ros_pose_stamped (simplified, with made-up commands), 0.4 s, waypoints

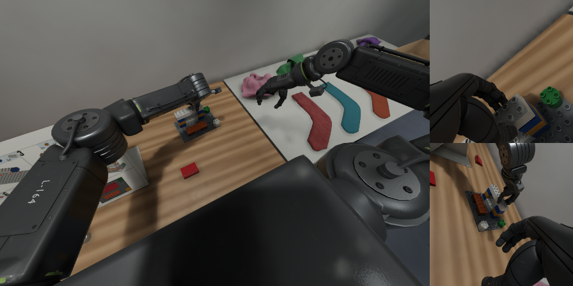R 365 -369 192, 0 0 -100, 76 65 0, 44, tips 13 11 104, 20 68 105, 5 68 105, -9 34 55, -18 32 50. L 567 -159 86, 1 -1 -100, -100 -6 -1, 25, tips 13 -21 104, 21 -59 105, 6 -59 105, -9 -36 47, -18 -35 43. Base. Camera 112 -33 559, 45 -22 -86, -45 -90 0
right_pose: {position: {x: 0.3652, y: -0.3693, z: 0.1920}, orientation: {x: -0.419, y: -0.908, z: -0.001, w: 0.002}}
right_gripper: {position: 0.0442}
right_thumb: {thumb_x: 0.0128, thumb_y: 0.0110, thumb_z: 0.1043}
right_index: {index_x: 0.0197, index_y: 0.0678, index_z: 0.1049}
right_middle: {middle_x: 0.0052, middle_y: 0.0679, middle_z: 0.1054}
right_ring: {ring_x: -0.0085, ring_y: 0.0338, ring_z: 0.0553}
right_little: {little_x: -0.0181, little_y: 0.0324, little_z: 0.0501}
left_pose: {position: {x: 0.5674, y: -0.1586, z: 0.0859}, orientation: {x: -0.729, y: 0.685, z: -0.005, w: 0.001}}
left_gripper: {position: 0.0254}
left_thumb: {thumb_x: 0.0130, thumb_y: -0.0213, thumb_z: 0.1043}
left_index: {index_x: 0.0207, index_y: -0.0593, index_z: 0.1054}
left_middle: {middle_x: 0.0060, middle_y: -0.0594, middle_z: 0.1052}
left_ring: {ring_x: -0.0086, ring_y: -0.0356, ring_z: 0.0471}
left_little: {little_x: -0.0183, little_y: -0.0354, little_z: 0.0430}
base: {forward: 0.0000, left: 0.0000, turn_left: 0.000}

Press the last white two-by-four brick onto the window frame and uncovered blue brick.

right_pose: {position: {x: 0.3656, y: -0.3692, z: 0.1918}, orientation: {x: -0.424, y: -0.906, z: 0.000, w: 0.000}}
right_thumb: {thumb_x: 0.0129, thumb_y: 0.0105, thumb_z: 0.1043}
right_index: {index_x: 0.0196, index_y: 0.0686, index_z: 0.1048}
right_middle: {middle_x: 0.0052, middle_y: 0.0678, middle_z: 0.1055}
right_ring: {ring_x: -0.0085, ring_y: 0.0338, ring_z: 0.0554}
right_little: {little_x: -0.0178, little_y: 0.0325, little_z: 0.0495}
left_pose: {position: {x: 0.5677, y: -0.1591, z: 0.0862}, orientation: {x: -0.729, y: 0.684, z: 0.002, w: -0.002}}
left_gripper: {position: 0.0263}
left_thumb: {thumb_x: 0.0131, thumb_y: -0.0199, thumb_z: 0.1043}
left_index: {index_x: 0.0206, index_y: -0.0604, index_z: 0.1053}
left_middle: {middle_x: 0.0060, middle_y: -0.0605, middle_z: 0.1052}
left_ring: {ring_x: -0.0089, ring_y: -0.0349, ring_z: 0.0476}
left_little: {little_x: -0.0180, little_y: -0.0354, little_z: 0.0431}
base: {forward: 0.0000, left: 0.0007, turn_left: 0.000}
